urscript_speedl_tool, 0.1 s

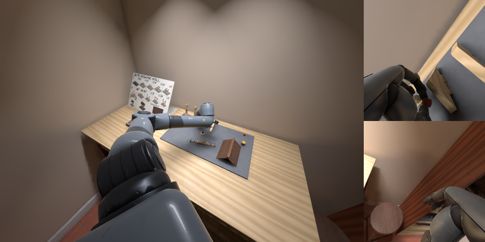R 562 260 -78, 0 100 0, 87 0 50, 96, tips 17 -13 122, 29 106 123, 6 107 125, -18 107 121. L 114 558 681, -40 91 15, -35 0 -94, 0, tips 17 -33 107, 25 -56 108, 6 -44 65, -13 -41 58. Base. Head 60 39. Camera 1399, 0 63 78, 100 0 0

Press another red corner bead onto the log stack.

speedl(in_tool([0.000, 0.000, 0.000, 0.00, 0.00, 0.00]), a=5) # right
rq_move(0) # right
set_thumb([0.000, 0.000, 0.000]) # right
set_index([0.000, 0.000, 0.000]) # right
set_middle([0.000, 0.000, 0.000]) # right
set_ring([0.000, 0.000, 0.000]) # right
speedl(in_tool([-0.108, 0.002, -0.238, 0.00, 0.00, 0.00]), a=5) # left
rq_move(255) # left
set_thumb([0.000, 0.000, 0.000]) # left
set_index([0.000, 0.000, 0.000]) # left
set_middle([0.000, -0.010, -0.008]) # left
set_ring([0.000, 0.000, 0.000]) # left
set_base([0.000, 0.000, 0.00])
set_head([0.00, 0.00])
